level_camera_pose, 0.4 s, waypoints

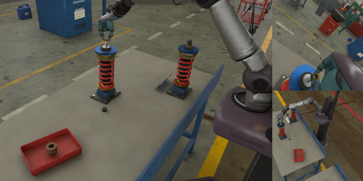R -115 422 1095, 0 100 0, -84 0 55, 8, tips 15 30 124, 15 63 125, 7 45 63, -10 43 56, -22 42 51. Base. Camera 1502, 4 55 84, 100 -7 0
R471605524500600500416500555008t500500500i500500500m500500500r500500500l500500500 B500500500

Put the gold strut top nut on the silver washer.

R471608524500600500416500555000t501509497i501492498m500500501r500499500l501500500
